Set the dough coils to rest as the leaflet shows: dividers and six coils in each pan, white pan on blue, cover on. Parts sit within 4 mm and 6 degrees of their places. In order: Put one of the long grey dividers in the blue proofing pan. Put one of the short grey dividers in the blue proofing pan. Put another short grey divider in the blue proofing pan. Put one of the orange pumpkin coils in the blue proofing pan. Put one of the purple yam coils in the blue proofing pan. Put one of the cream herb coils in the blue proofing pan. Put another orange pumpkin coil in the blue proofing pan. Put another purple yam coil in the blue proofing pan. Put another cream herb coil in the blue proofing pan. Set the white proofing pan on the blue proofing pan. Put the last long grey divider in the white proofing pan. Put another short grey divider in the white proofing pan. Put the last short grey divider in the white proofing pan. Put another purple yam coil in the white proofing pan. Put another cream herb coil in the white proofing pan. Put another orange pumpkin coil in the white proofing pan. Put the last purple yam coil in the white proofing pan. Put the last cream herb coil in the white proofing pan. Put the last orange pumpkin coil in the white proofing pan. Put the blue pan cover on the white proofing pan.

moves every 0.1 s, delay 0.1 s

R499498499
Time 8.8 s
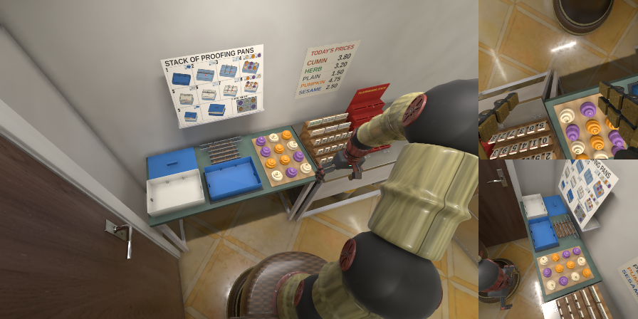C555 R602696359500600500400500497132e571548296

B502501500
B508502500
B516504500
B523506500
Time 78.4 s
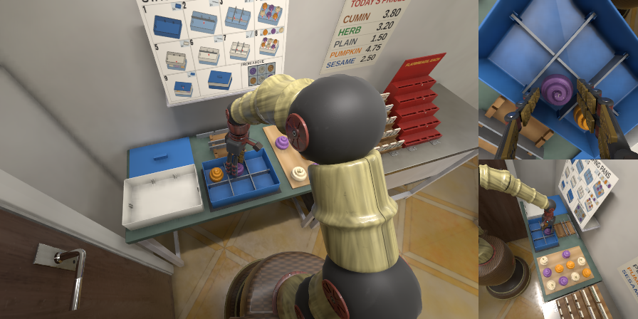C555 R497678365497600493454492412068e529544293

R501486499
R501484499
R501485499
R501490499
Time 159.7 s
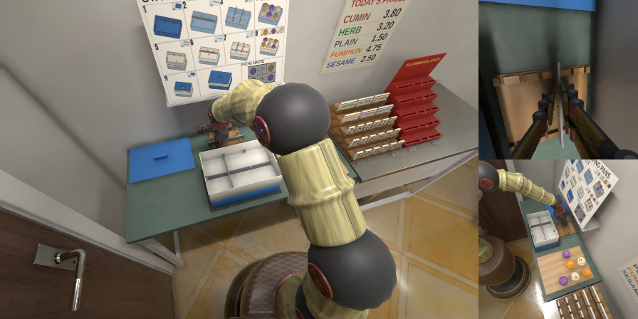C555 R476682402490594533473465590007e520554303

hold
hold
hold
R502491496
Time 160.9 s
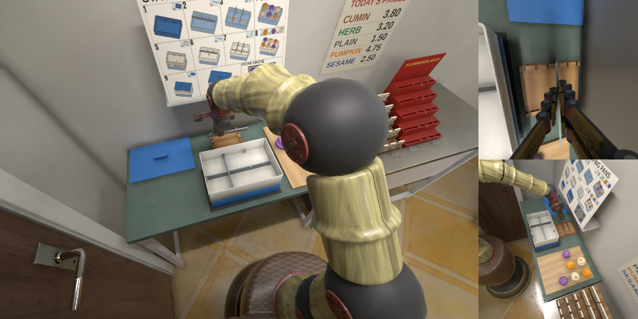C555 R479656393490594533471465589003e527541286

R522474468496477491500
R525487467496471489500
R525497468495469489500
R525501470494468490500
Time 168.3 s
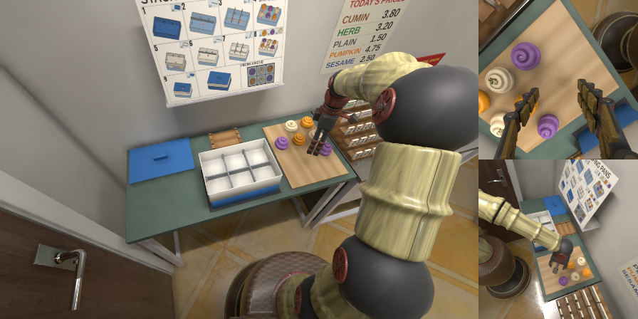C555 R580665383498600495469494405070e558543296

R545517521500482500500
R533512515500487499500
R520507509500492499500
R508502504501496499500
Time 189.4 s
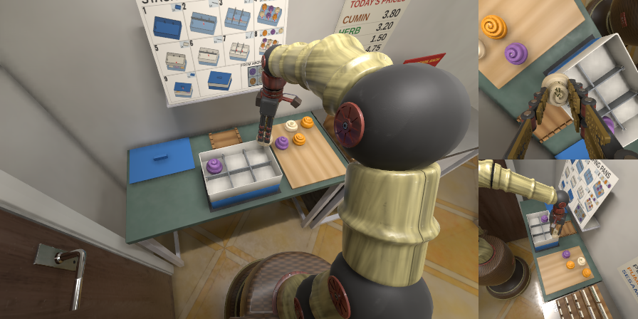C555 R521645378499600494467494406036e540537286

R449501474499511501500
R453501475499510501500
R464500480499508502500
R475499487500506502500
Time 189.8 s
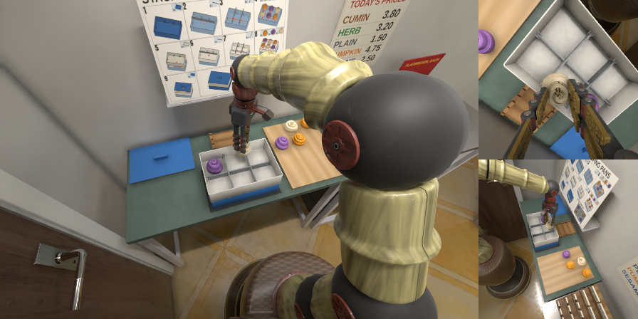C555 R500646367498600494453494412036e535535281

R488499493
hold
hold
hold
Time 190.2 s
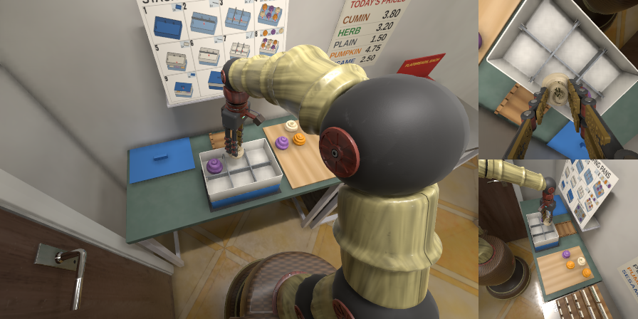C555 R496646365497600494450493414036e534535279

hold
hold
R502498499
hold
R502498499
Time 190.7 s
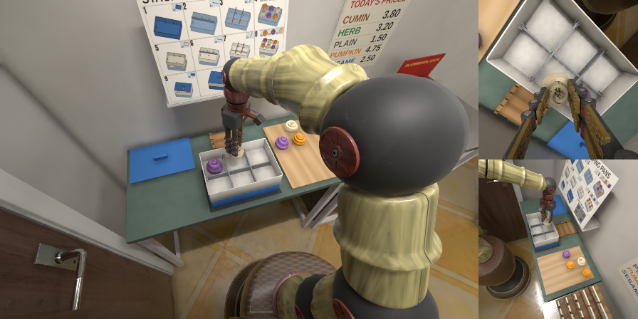C555 R496646365497600494450493414036e534535279

hold
hold
hold
hold
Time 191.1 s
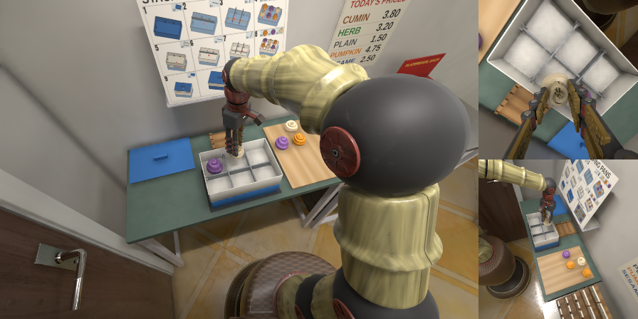C555 R496646365497600494450493414036e534535279

hold
hold
hold
hold
hold
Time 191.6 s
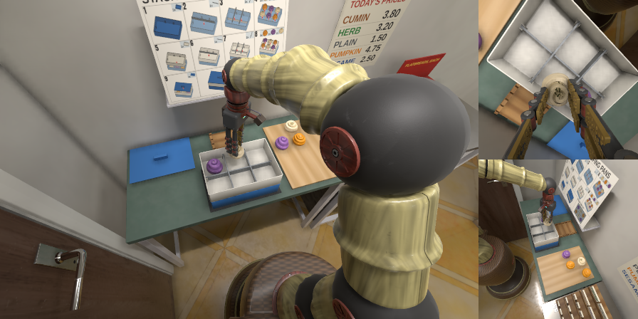C555 R496646365497600494450493414036e534535279

hold
hold
hold
hold
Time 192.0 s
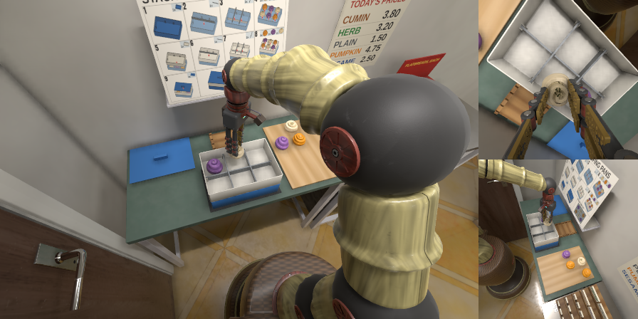C555 R496646365497600494450493414036e534535279

hold
hold
hold
hold
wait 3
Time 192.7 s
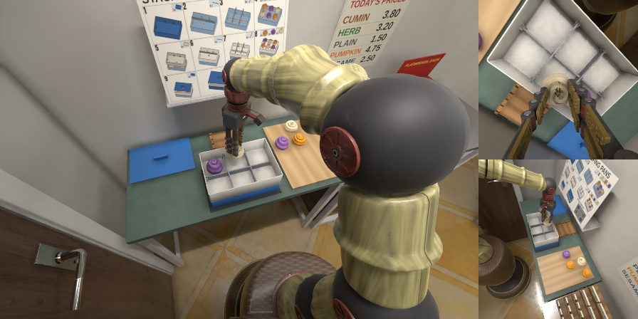C555 R496646365497600494450493414036e534535279

hold
hold
hold
hold
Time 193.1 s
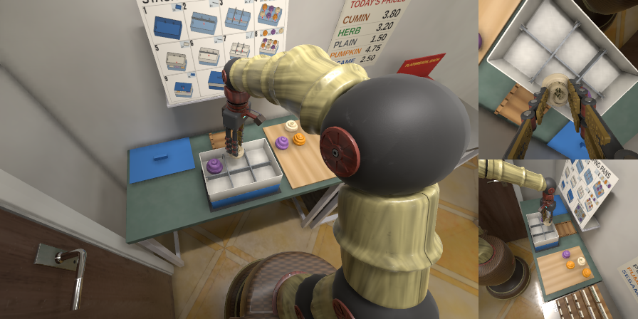C555 R496646365497600494450493414036e534535279

hold
hold
hold
hold
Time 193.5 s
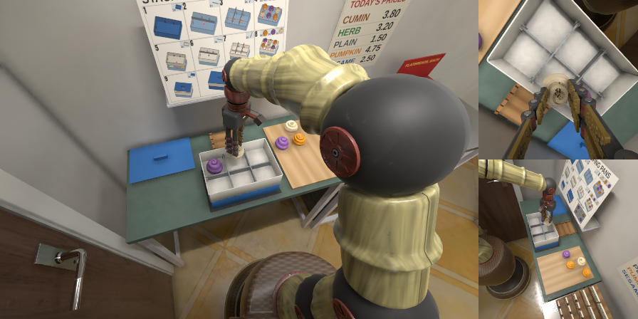C555 R496646365497600494450493414036e534535279

hold
hold
hold
hold
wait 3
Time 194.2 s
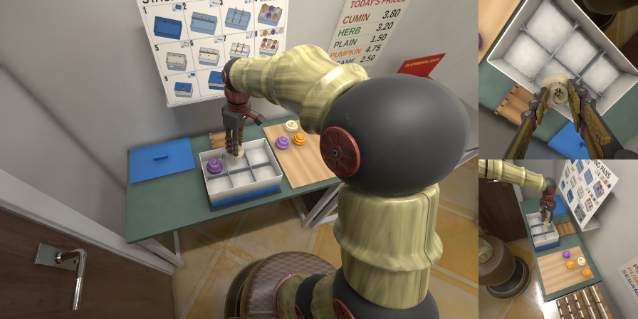C555 R496646365497600494450493414036e534535279

hold
hold
hold
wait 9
R501509498
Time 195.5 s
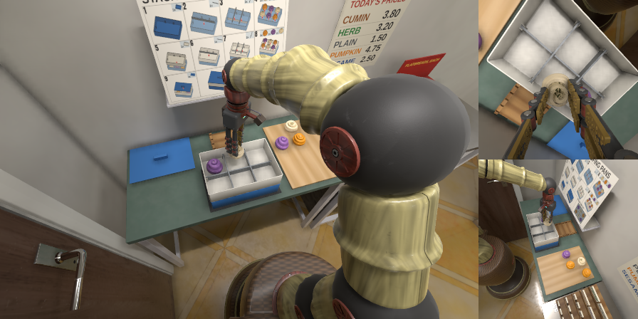C555 R496646365497600494450493414036e534535279

R501521498
R501529498
R501530500
R501526499
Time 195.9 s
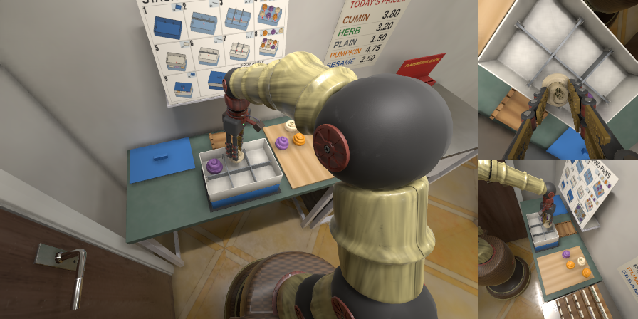C555 R496654365497600494450493414036e533537282

R501518499500500500533
R501507498
R501501498
hold
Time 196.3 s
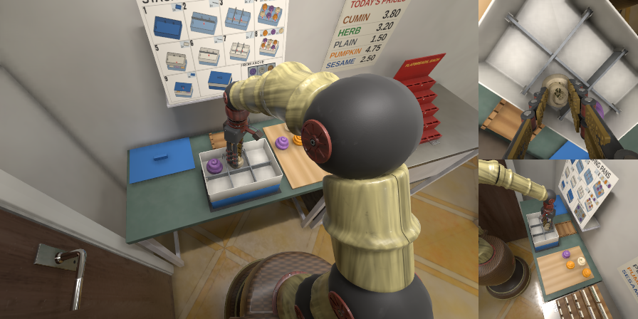C555 R496663365497600493450493414036e531539285

hold
hold
hold
hold
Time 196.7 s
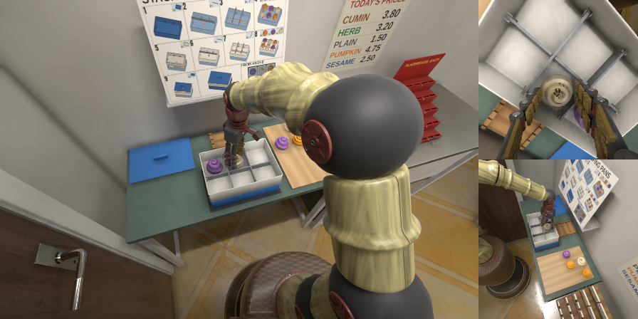C555 R496663365497600494450493414063e531539285

hold
R501496499
R501492500
R501488500
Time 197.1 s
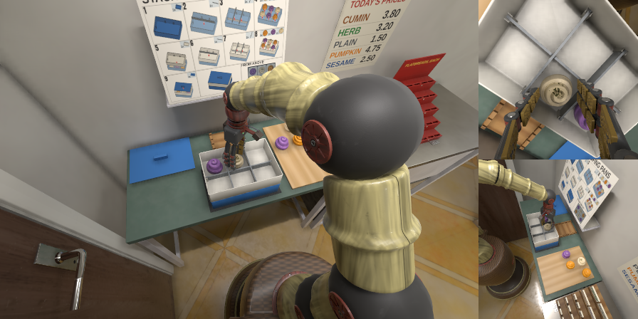C555 R496662364497600493450493414069e531539285

R501486499
R501485498
R501485499
R501489500
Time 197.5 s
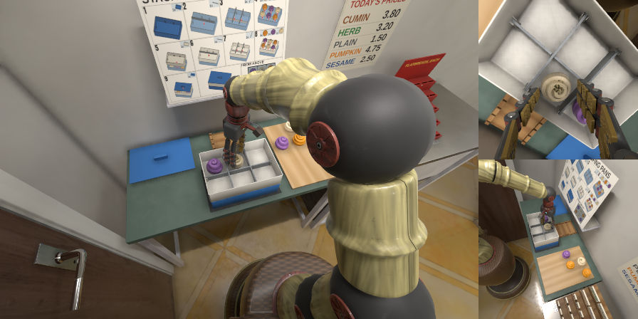C555 R496658364497600493450493414069e532538283

hold
hold
hold
R504488500
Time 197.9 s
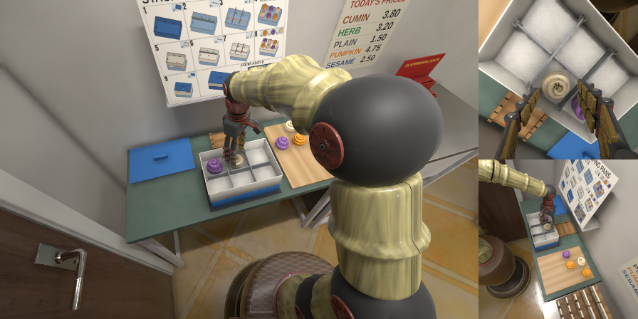C555 R496655365497600493450493414069e532537282

R509479504
R524479513
R539488521
R548495527
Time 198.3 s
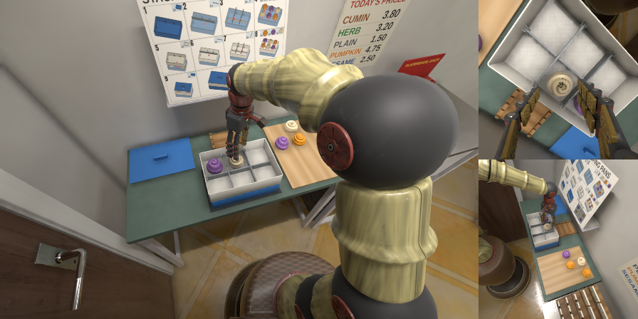C555 R501649368497600494450493414069e535536282

R551499528500499500500
R551501528
R550502528
R550507527501499499500
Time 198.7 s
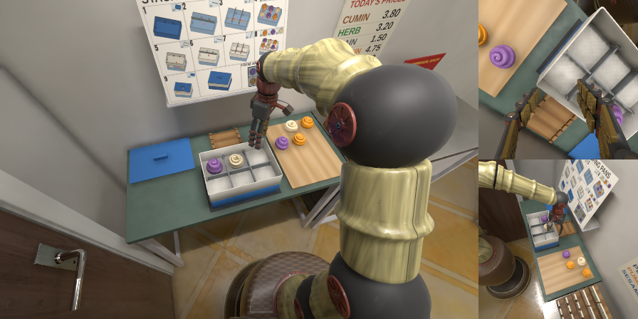C555 R521649379496600493451492413069e540538289

R549512527
R548518527
R547523526
R546526525501499499500
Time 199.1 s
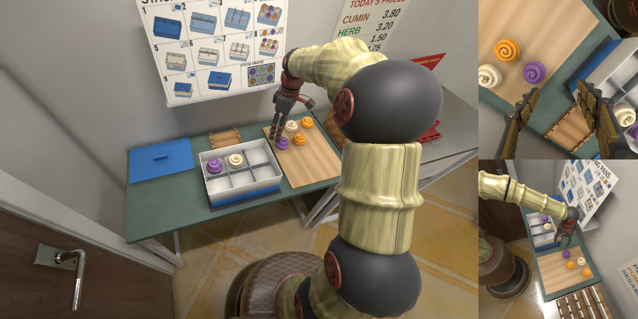C555 R541654392496600493451492413069e546543299

R545526525
R542524523
R538522521501499499500
R529517516
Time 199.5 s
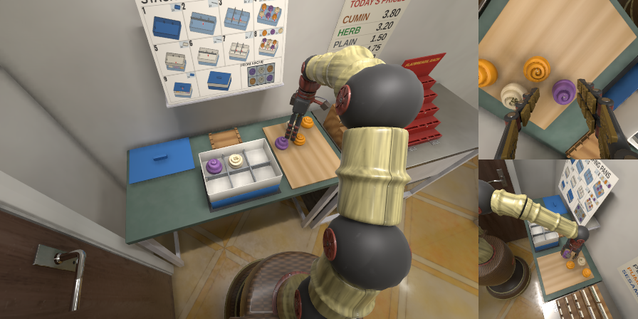C555 R560665402496600493452492413069e553552311

R520511511
R509504505
hold
R500499499
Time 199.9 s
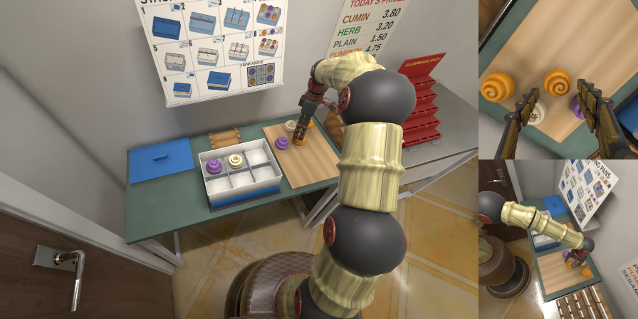C555 R569671407496600493453492412069e557557317

hold
hold
hold
R499498499
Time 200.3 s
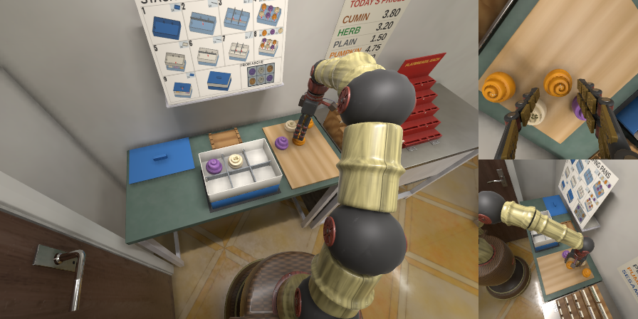C555 R569671408497600494453493412069e557557317

hold
R499499499
hold
hold
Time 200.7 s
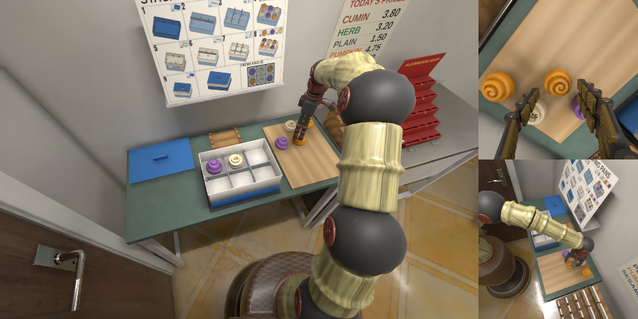C555 R569671408497600494453493412069e557557317

hold
R502506498
R503513497
R502517497
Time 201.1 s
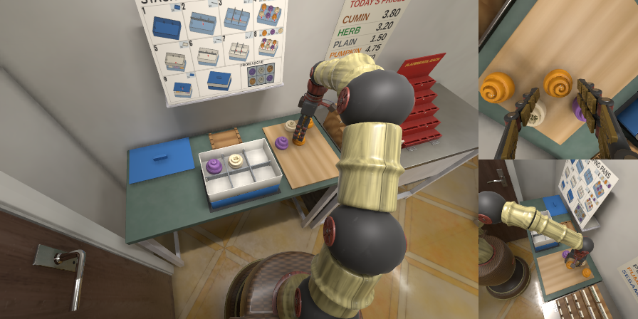C555 R569673407497600494453493412069e557557318

R500513498
R500507498
hold
hold
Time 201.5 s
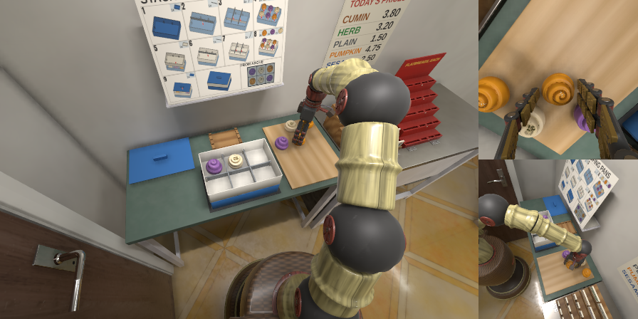C555 R570678407497600494453493412069e558560319

R500498499500500500466
hold
hold
hold
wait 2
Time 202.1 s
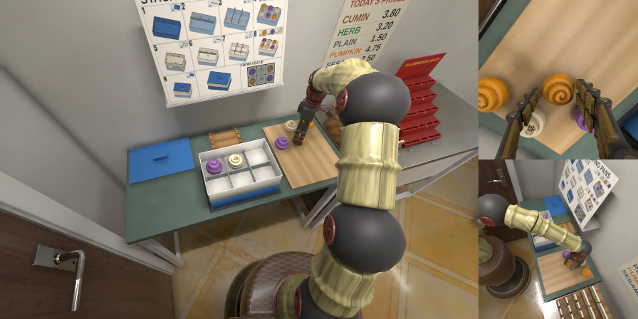C555 R570678407497600494453493412062e558560319

hold
hold
hold
hold
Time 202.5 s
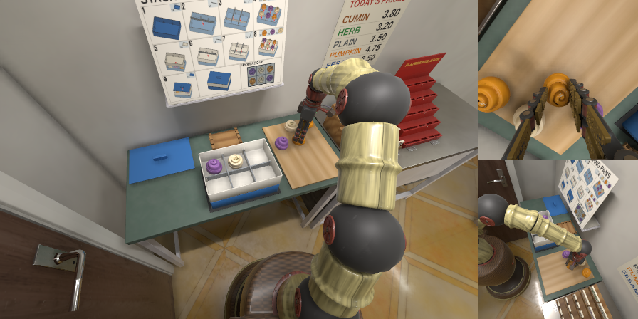C555 R570678407497600494453493412036e558559319

hold
hold
hold
hold
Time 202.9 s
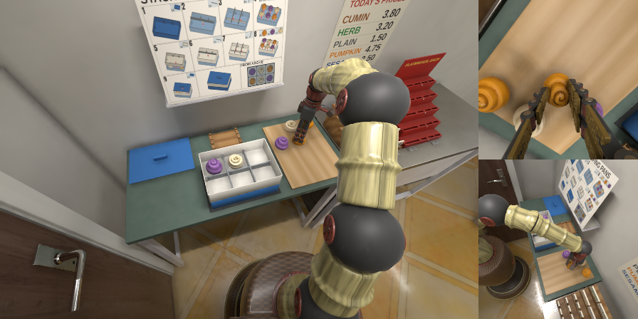C555 R570678407497600493453492412037e558560319

hold
hold
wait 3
R499487499
R499474498
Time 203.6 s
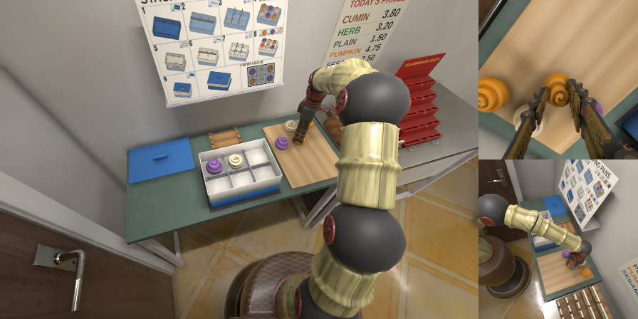C555 R570678407497600493453493412037e558560319

R496462497
R491458493
R479460485
R467466477
